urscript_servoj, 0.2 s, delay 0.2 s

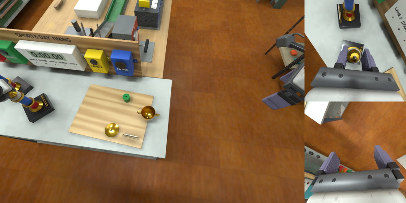R joints 95 67 -77 117 -81 100 3, 441 -329 1295, 6 6 -100, 75 -66 1, 94. L joints 73 87 -96 88 49 -48 -107, 457 713 1075, 41 47 -78, 76 -65 0, 38. Torso joints 498. Base. Camera 220 6 1625, 42 4 -91, 10 -99 0
servoj([1.6535, 1.1707, -1.3352, 2.0507, -1.4060, 1.7453, 0.0553]) # right
rq_move(0) # right
servoj([1.2739, 1.5210, -1.6773, 1.5423, 0.8623, -0.8330, -1.8640]) # left
rq_move(151) # left
set_torso([0.498])
set_base([0.000, 0.000, 0.0000])

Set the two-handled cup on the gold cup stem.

servoj([1.6542, 1.1698, -1.3350, 2.0481, -1.4066, 1.7461, 0.0536]) # right
servoj([1.2852, 1.6061, -1.6389, 1.7683, 0.8223, -0.9734, -1.7663]) # left
rq_move(43) # left
